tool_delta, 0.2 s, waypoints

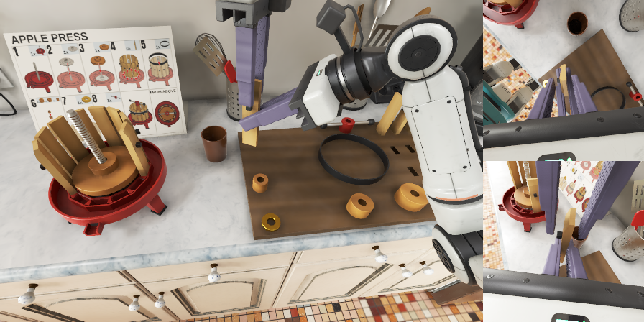R 16 257 351, -72 62 31, 40 -1 92, 11. L 17 196 350, 0 100 0, 40 0 92, 36. Base. Head 1 46. Camera 456, 0 72 69, 100 0 0

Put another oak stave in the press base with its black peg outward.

R503500498500500500489 L500500500500500500464 B500500500 E500499
